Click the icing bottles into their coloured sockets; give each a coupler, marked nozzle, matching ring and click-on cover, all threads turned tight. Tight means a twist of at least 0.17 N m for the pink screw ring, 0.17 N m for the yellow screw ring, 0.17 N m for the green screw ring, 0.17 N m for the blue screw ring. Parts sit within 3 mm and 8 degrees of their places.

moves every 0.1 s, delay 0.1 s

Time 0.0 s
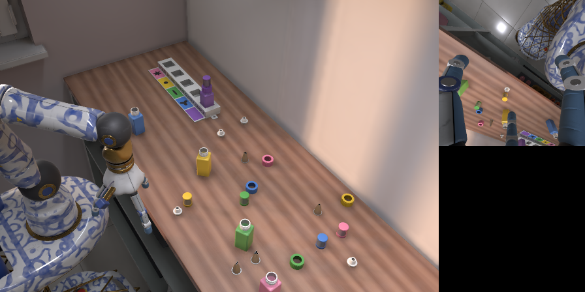C544 R449718424500600500437501578142t500418647i571541647m429541647e369647438

hold
R508500500500504500500t500506500i495497500m505497500
R520500500500509500500t500512500i490494500m510494500
R532500501500514500500t500511500i490494500m510494500
R539500501500518500500t500509499i491495499m509495499
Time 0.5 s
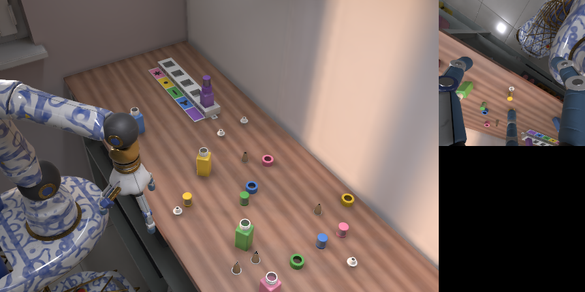C544 R454718424500600500444500583131t500427647i563537647m437537647e374646441

R539500501500518500500t500506500i491495500m509495500
R534501500500516500500t500505500i490495500m510495500
R522500499500511499500t500506500i490494500m510494500
R510500499t500507500i490494500m510494500
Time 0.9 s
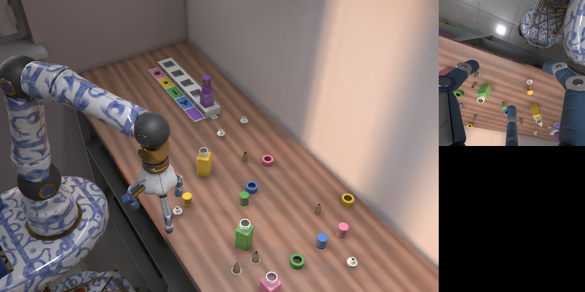C544 R470718424499600500467500594105t500436647i551530647m449530647e397645459

Rt500508500i490494500m510494500
Rt500508500i490494500m510494500
Rt500508500i490494500m510494500
R500499500t500508500i490494500m510494500
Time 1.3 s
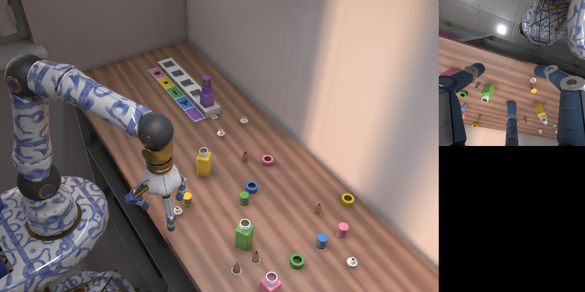C544 R470718424500600500467500595084t500445647i541524647m459524647e398645459

R500494500t500509500i489494500m511494500e500495501
R500487500t500510500i489494500m511494500e501487501
R500479500t500512500i494497500m506497500e500480500
R500474500t500512500i495497500m505497500e499478499
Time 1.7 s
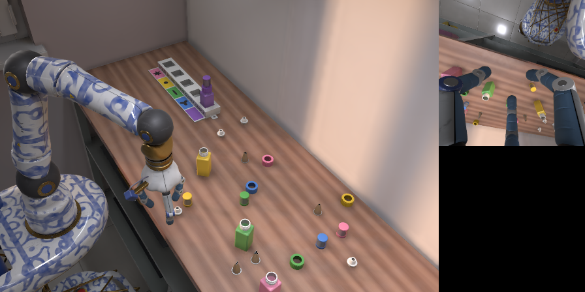C544 R470714424500600500467500595058t500456647i529517647m471517647e398643460

R500473500t500512500i497498500m503498500e499478499
R500478500t500503499i495497498m505497498e500479500
R500479500t500511496i483490493m517490493e500479500
R500481500t500503500i499500500m501500500e501479500
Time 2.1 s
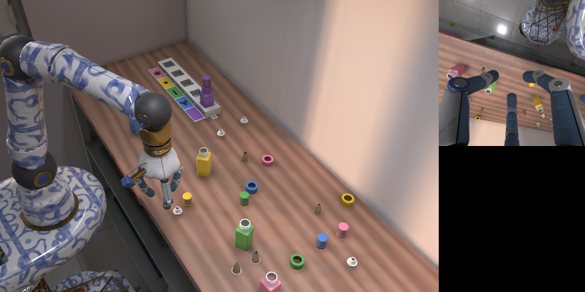C544 R470704424500600500467500595043t500467646i524514646m476514646e397634459

R500486500t500505499i496497499m504497499e502479501
R500494500t500513496i489493494m512493494
Rt500500501i505503502m495503502
Ri508505503m492505503
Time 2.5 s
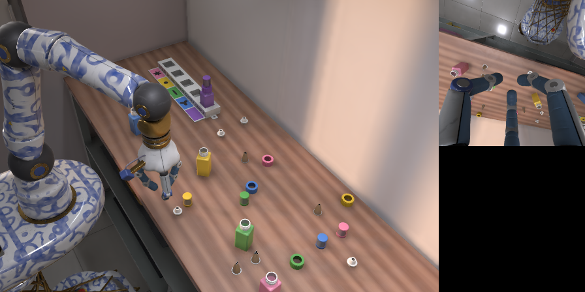C544 R470699424500600500467500595017t500479643i513507642m488507642e398626460

hold
hold
B500500498
B501497487
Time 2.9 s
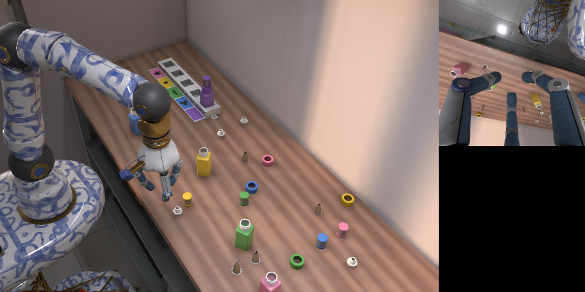C544 R470699423500600500467500595040t500472646i524514646m476514646e398627459

B502492470
B503488457
B503488455
B502491466
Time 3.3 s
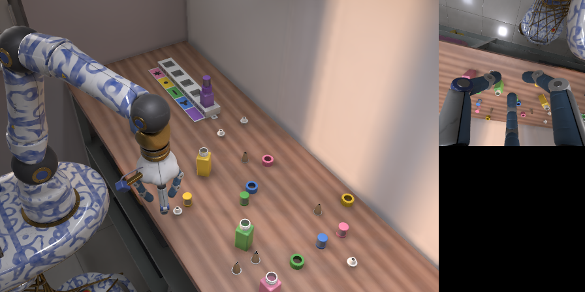C544 R470699412500600500476500597040t500472647i524514646m476514646e401626456

hold
hold
hold
hold
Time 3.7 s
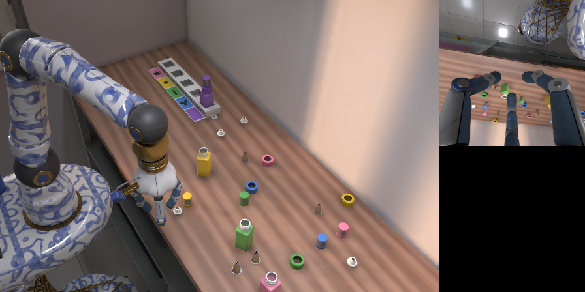C544 R470699407500600500480500598040t500472647i524514646m476514646e403627452

hold
hold
R502500500
R510503499
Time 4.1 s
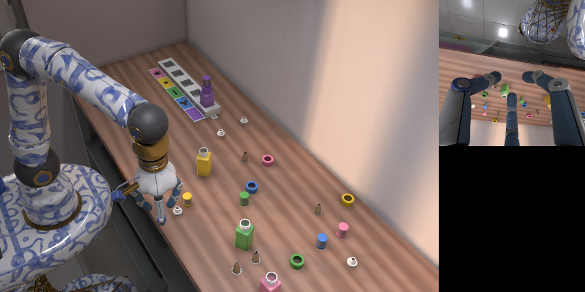C544 R470699407500600500480500598040t500472647i524514646m476514646e403626452

R521507498500501500500
R534516496500502500500
R542525494500502500500
R546531494500502500500
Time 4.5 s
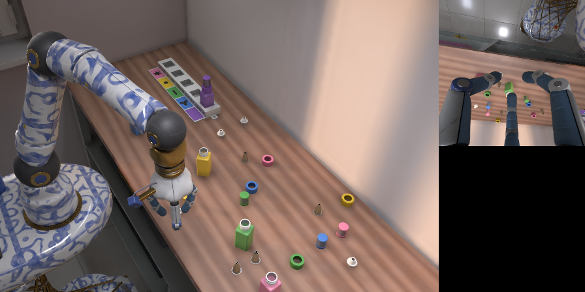C544 R480703406500600500482500598040t500472647i524514646m476514646e415630456

R546533494500502499500
R546533495500502499500
R546533495500503499500
R545533495e541534493
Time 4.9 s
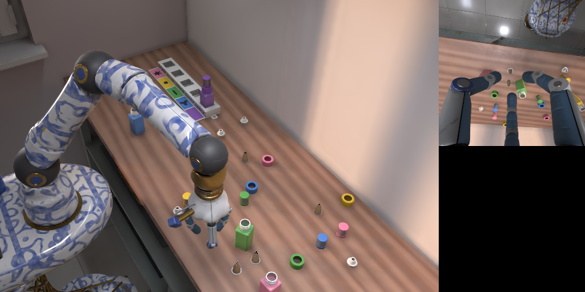C544 R499717403499600500485500599040t500472647i524514646m476514646e437641456

R544533494500502498500
R545533495500502498500
R545533495500503499500
R545532495
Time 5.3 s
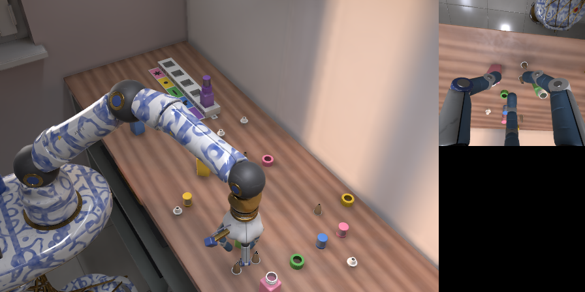C544 R518731400499600500488500599040t500472647i524514646m476514646e453657451

R543531495500502499500
R534524496500502498500
R525518497500502498500
R514509499
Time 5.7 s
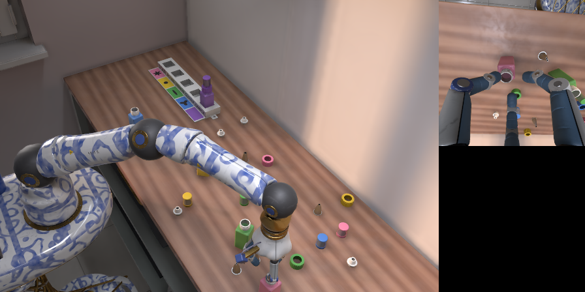C544 R534742398499600500491500600040t500472647i524514646m476514646e464676440

hold
hold
hold
hold
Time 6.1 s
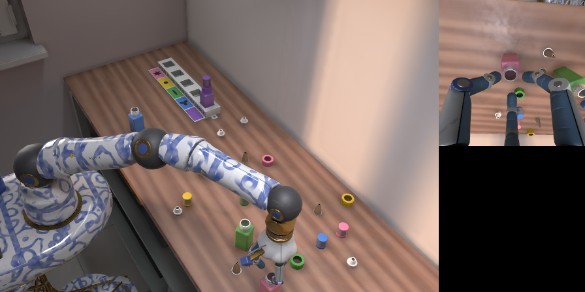C544 R536744398500600500491500600040t500472647i524514646m476514646e465680437

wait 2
R501499500
hold
R500499499
hold
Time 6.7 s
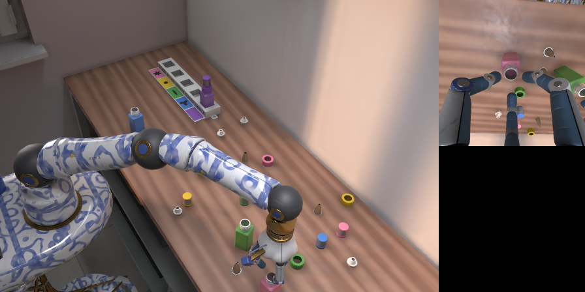C544 R536744398500600500491500600040t500472647i524514646m476514646e465680437

hold
R499511499
R499521497t500503500i498499500m502499500
R500522498t500505500i496498500m504497500
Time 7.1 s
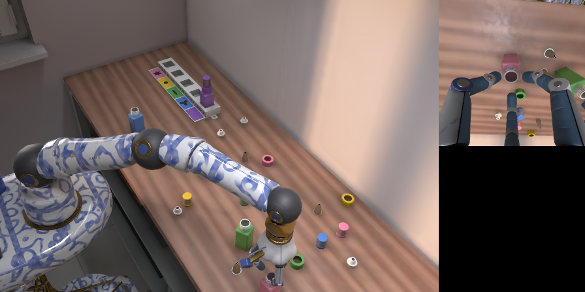C544 R536747397500600500491500600040t500472647i524514646m476514646e465681437

R500517499t500505500
R500509500t500505500i496498500m504497500
Rt500505500i496497500m504498500
Rt500505500i496497500m504498500
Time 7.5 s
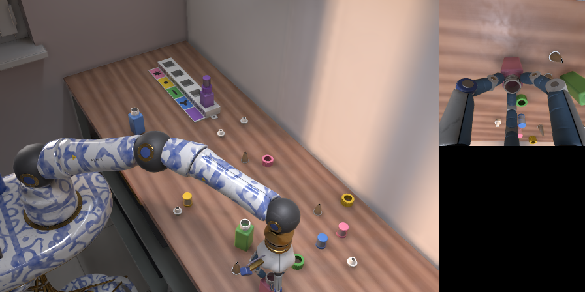C544 R536753397500600500491500600028t500479647i519511647m481511647e466683438

Rt500505500i496497500m504498500
Rt500501500i499499500m501499500
Rt500510495i486492493m514492493
Rt500520489i475486483m526485483
Rt500527484i467481475m533481475
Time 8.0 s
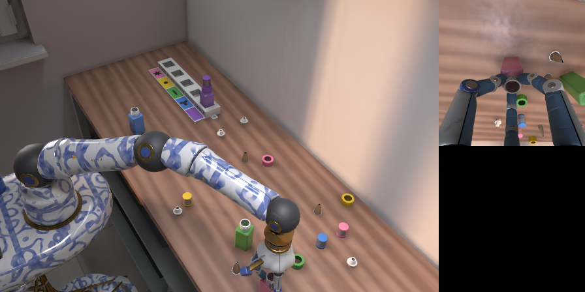C544 R536753397500600500491500600023t500482646i518510647m483510647e466683438

Rt500525485i468482476
Rm532483476
R500497500
R500487501
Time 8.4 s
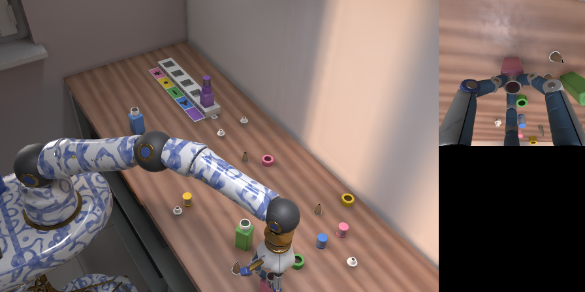C544 R536752397500600500491500600021t500483645i517510646m483509646e466683438

R499475502501501500500
R497462508e495486504
R495454516501501500500e493479511
R492453528501501500500e490471521
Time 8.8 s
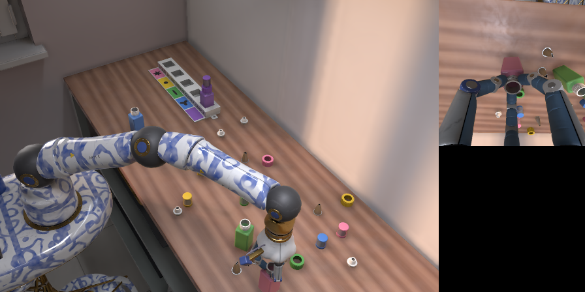C544 R536741399500600501492499600021t500483645i517510646m483509646e465679438

R489458536501501500500
R486466543502501500500
R485474548502501500500
R484480551501501501500
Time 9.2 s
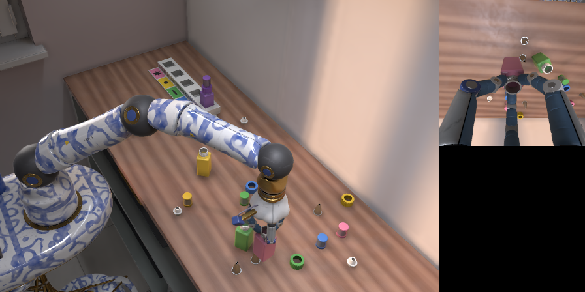C544 R530724417502600503494497600021t500483645i517510646m483509646e457662453

R484484553501501501500e479477535
R484488552502501501500e478481533
R483490553502501500500e477482531
R483490553501501500500
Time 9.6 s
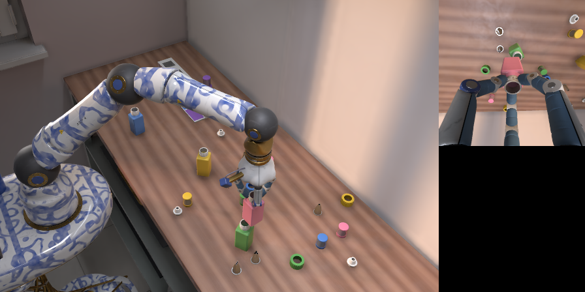C544 R525719437502600505496495600021t500483645i517510646m483509646e451655464

R483490554501501501500
R483490553502501501500
R484491552
R483490553502501500500e478491520
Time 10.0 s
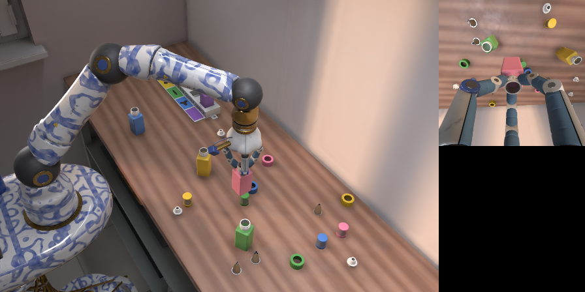C544 R518715463502600507497493600021t500483645i517510646m483509646e438646477

R483490553e479493520
R483491553501502501500
R484491552502502501500
R484491552502501500500
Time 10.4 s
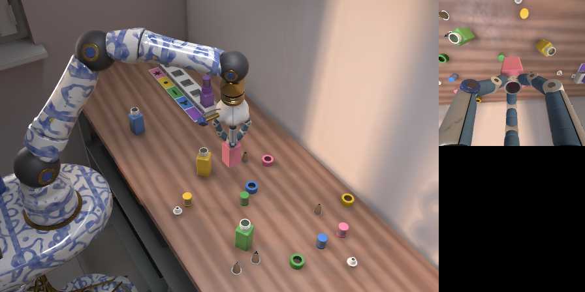C544 R512711483502600508500492600021t500483645i517510646m483509646e431644483

R483490553502501500500t500523486i468483476m533483475
R482490554e485499516
R483491553502501500500e487502517
R484491553
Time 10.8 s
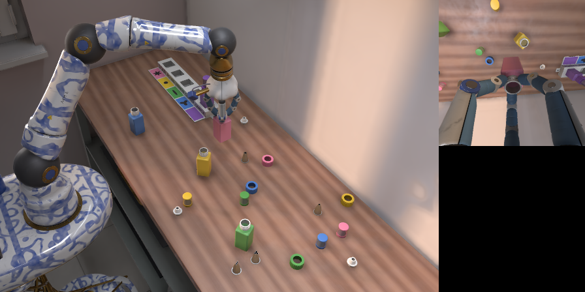C544 R505707508503599511501489599021t500483645i517510646m483510646e423643491

R483491553502501500500
R483491553502501500500
R483491553502501500500
R483491553502501500500
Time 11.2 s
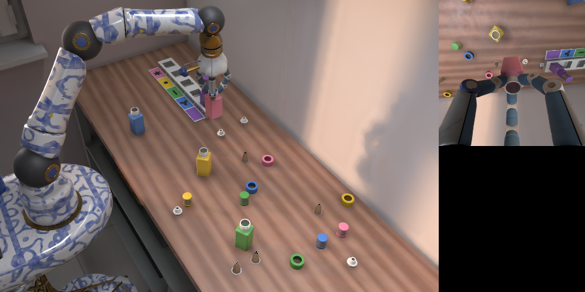C544 R499704528503599512502488599021t500483645i517510646m483510646e420645496

R484492553e499514519
R484494553502501501500e502517520
R484496554e504520519
R484499552502501500500
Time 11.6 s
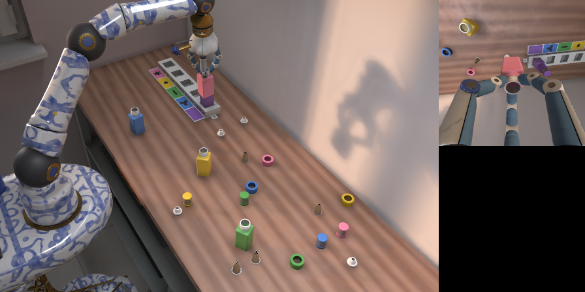C544 R493701551504599514504486599021t500483645i517510646m483510646e420650503

R484504549502501500500
R489511535502501500500
R493515522502501500500
R497510509
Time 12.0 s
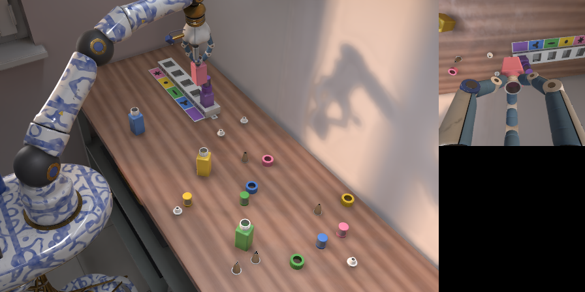C544 R488704569504599516506484599021t500483645i517510646m483510646e423659510

R499503503
Rt500523487i467484476m533483475
R501499499501500500500
hold
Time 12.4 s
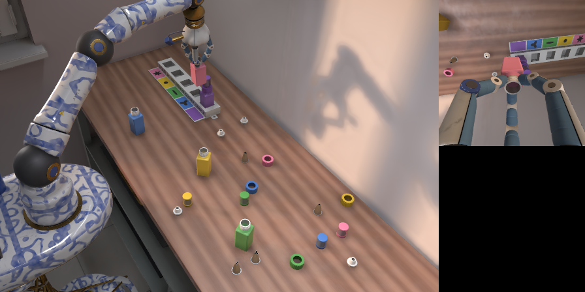C544 R488705570504599516506483598021t500484645i517510646m483510646e422660511

hold
hold
B501504500
B501510500
R499500501 B502517500
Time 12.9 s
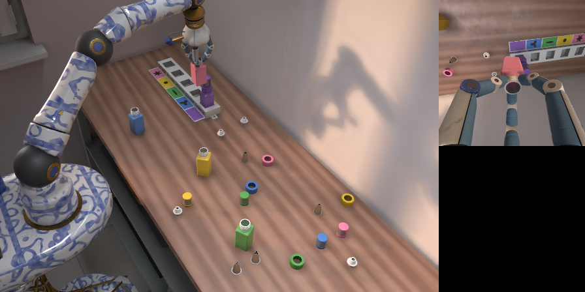C544 R488705570504598517506483598021t500484645i517510646m483510646e422659512

B503524500
B505531500
B506536500
B507541500
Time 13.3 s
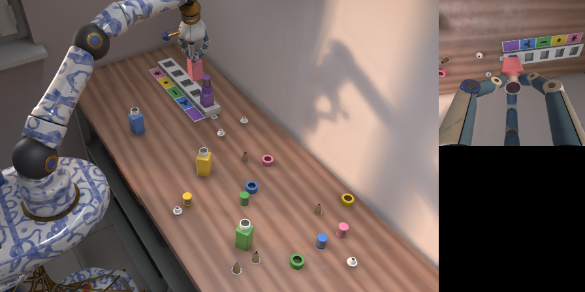C544 R484705579504598517506483598021t500484645i517510646m483510646e418659520

B507547500
B507550500
B508554500
B508556500
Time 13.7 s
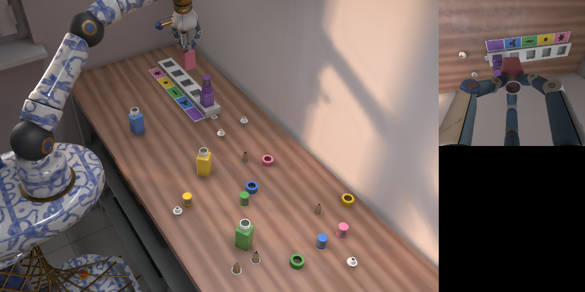C544 R477705597504598517506483598021t500484645i517510646m483510646e410659538

B509558500
B509558500
Rt500522488m534484475 B509558500
B508556500
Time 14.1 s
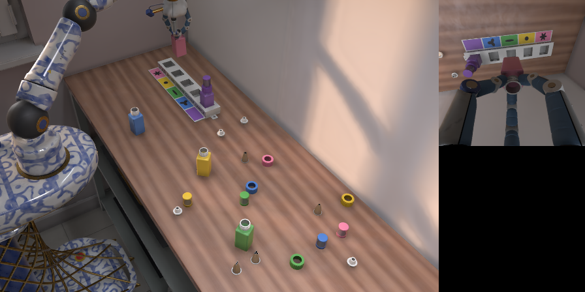C544 R467705619504598517506483598021t500484645i517510646m483510646e401659560

B508554500
B507551500
B507547500
B506541501
